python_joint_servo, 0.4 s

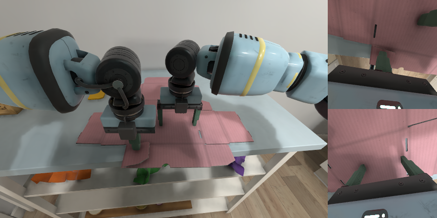R joints 135 17 -94 85 100 -89 68, 549 -46 15, 2 0 -100, 0 -100 0, 100. L joints 141 26 -97 110 -75 86 -99, 450 74 25, 0 0 -100, -1 -100 0, 0. Torso joints 302. Base. Head 0 40. Camera 230 0 333, 77 0 -64, 0 -100 0
right.servo_j([2.357, 0.292, -1.648, 1.482, 1.745, -1.561, 1.181])
right.gripper.move(0.100)
left.servo_j([2.466, 0.461, -1.686, 1.913, -1.305, 1.505, -1.720])
left.gripper.move(0.000)
torso.move(0.302)
base.move(0.000, 0.000, 0.000)
head.move(-0.001, 0.692)

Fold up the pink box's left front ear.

right.servo_j([2.342, 0.293, -1.659, 1.486, 1.734, -1.544, 1.193])
left.servo_j([2.461, 0.449, -1.681, 1.777, -1.301, 1.539, -1.840])
